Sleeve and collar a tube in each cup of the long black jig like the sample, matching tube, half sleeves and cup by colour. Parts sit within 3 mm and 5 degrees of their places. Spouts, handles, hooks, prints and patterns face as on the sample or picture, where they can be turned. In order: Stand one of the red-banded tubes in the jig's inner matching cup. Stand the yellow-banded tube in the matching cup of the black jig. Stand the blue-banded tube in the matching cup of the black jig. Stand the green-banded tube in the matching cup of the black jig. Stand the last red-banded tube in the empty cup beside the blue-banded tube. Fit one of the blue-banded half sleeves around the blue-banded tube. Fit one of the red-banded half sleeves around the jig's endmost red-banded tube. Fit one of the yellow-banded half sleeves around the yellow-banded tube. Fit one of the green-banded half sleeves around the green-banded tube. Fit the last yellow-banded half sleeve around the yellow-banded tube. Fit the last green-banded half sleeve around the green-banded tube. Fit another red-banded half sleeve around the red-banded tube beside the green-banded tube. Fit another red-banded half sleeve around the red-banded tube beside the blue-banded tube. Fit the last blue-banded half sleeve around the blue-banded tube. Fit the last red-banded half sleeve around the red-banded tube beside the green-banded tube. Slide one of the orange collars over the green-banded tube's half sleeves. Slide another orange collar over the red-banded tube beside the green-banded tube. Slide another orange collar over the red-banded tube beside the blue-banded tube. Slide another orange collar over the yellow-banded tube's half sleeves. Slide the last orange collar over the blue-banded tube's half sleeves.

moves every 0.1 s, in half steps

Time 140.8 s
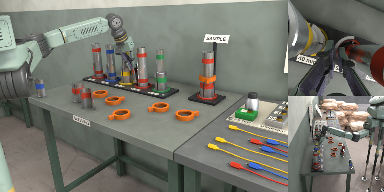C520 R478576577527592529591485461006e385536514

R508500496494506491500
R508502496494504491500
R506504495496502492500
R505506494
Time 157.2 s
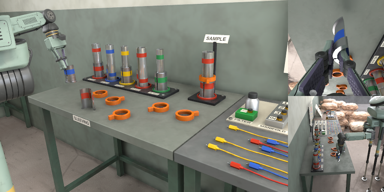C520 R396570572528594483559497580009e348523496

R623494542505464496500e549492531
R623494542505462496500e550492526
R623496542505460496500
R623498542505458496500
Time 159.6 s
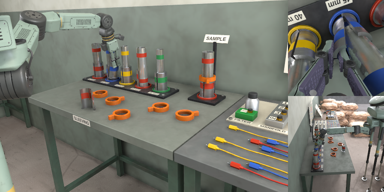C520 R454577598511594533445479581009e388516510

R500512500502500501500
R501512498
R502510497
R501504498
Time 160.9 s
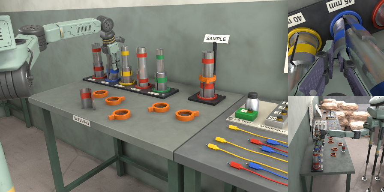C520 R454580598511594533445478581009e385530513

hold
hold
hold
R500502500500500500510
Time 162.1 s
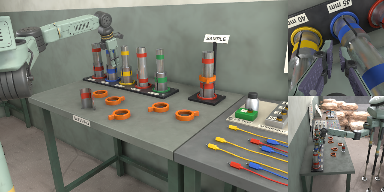C520 R452574596511594533445478580013e383530513

R485470452495476496500e465486490
R479472423493458493500
R474478402491442491500
R474488390491430491511
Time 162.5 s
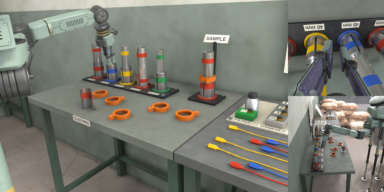C520 R448568579505595532420485559013e373526509

R477494382493424493500
R477498378493422493500
R479498382496424492500
R479500382497422493500
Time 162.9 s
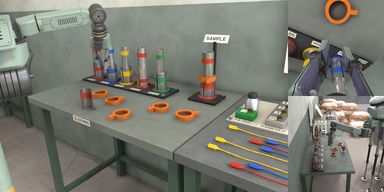C520 R443567554494595530401491508024e364520504

R480502384500424493500
R479504382502422494500
R478504380504422495500
R480506384505424496500
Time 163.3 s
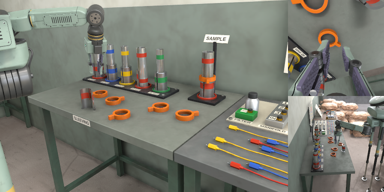C520 R439568530483595526411497454024e360513500

R481512390508428496500
R485516405507436497500
R489520430506454499500
R493520458503472500500
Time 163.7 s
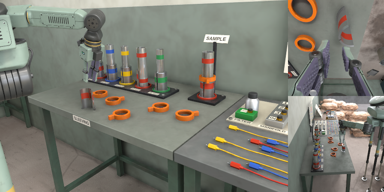C520 R436572512475594524435502424024e361507497

R497514483
R499506494498496499500
hold
hold
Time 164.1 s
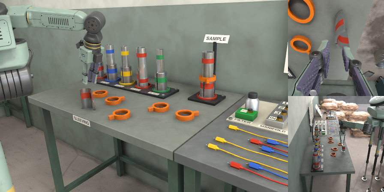C520 R435573511475594523438502422024e361507497

R501516498
R501532498
R501540498
R500538500
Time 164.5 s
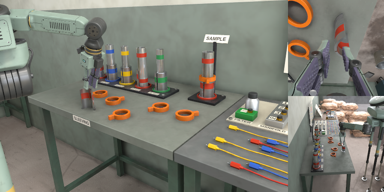C520 R436579511474594523438502422024e362509499

R500530500
R500520500
hold
R500502500
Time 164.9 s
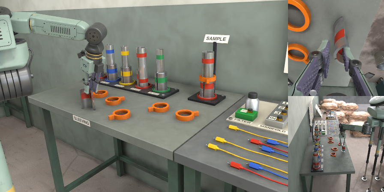C520 R436583511475594523438502422024e362511500

R500500500500498500476
hold
hold
hold
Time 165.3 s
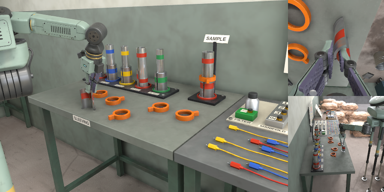C520 R436583511474594522439502421007e362511500

hold
hold
hold
hold
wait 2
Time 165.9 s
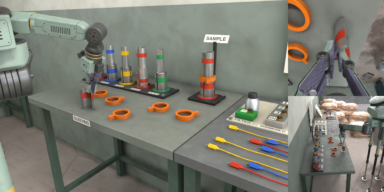C520 R436583511475594522438502421006e362511500

R503484502499504502500
R506468505500510500500
R521458512501522498500e504496498
R534454522503540500500
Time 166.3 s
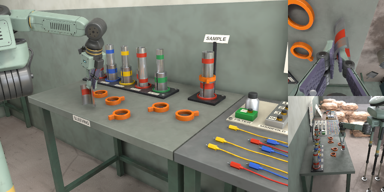C520 R437578512477594524432502426006e362509499

R549460531503558500500
R559468538503570500500
R567478541504576498500
R568484542504578498500
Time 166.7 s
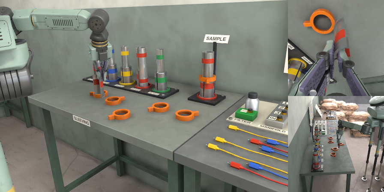C520 R449571519491594534406504466006e364512501

R567488541506578499500
R568490542506580499500
R570492543506582499500
R570494543506582502500
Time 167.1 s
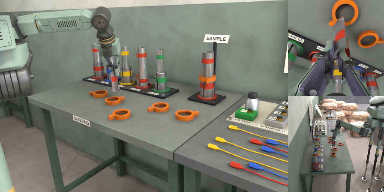C520 R464569528512593536403504523006e366519505

R570496543506580502500
R573498545506580502500
R574498548508580503500
R573500553508578506500
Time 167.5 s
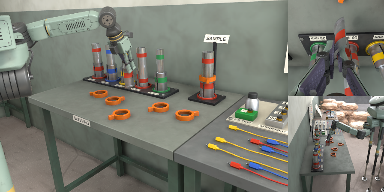C520 R479569538529592527431500573006e373526509

R574502561507574507500
R574506568507566510500
R564510566508532513500
R552510557508498516500
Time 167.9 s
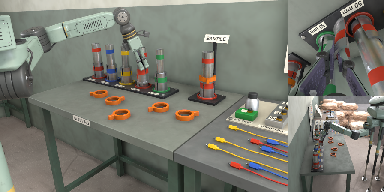C520 R494570551531593518468493594006e390530514

R537510544509472514500
R524514532508464513500
R513518519507468507500
R507518510505478504500
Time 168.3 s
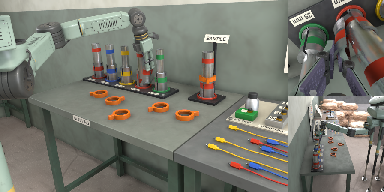C520 R500574558518595527450485585006e404527513

R502510504
R500502503500496500500
R500498500
hold
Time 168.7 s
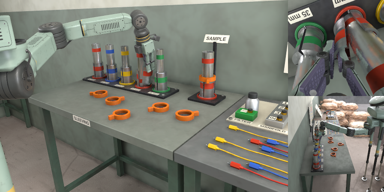C520 R500575559516594529446484583006e405527513

hold
hold
R496500502502498504500
R495502504505498506500
R494502505507498507500
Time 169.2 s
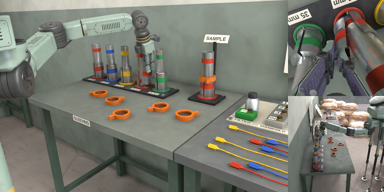C520 R499576559514594530446481582006e405526513

R494502505505498506500
R494504505
R495506504502500501500
R496510502
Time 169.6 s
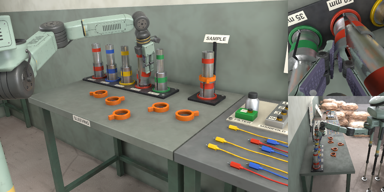C520 R498577561511594533446478581006e406526513

R498512499
R501514498502500501500
R501512498
R501506498
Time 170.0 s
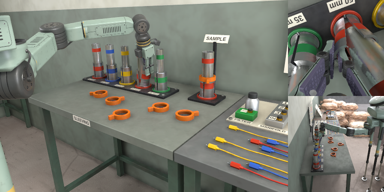C520 R498580560510594533446477581006e406527513

hold
hold
R501504498498500499510
R501504498498500499506
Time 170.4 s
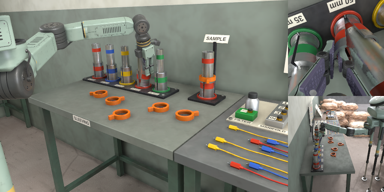C520 R498580560510594533446477581008e406527513

hold
hold
R498494499
R497486498
